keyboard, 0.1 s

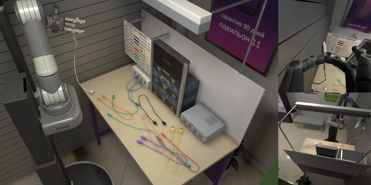R -425 785 1492, 66 40 64, 72 -9 -68, 0, tips 0 -11 158, 30 94 176, 0 8 160, -30 95 176. Camera 1338, 0 69 73, 100 0 0

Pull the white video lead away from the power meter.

-
